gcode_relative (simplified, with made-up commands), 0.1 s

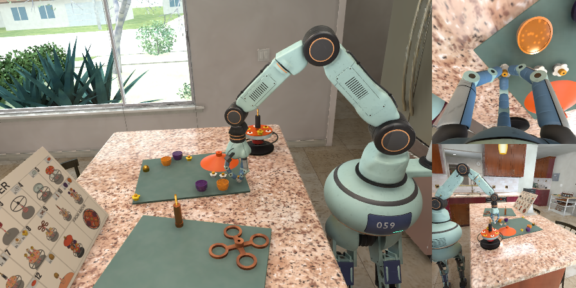R -104 -498 958, 0 1 -100, -83 -56 0, 14, tips 0 -13 147, 15 8 147, -14 8 147. Base. Camera 962 -527 1590, -91 -4 -42, -2 100 -6

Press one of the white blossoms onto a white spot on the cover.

G91 G1 X-14.1 Y2.8 Z9.8 A0.0 B0.0 C-4.5 S0.0
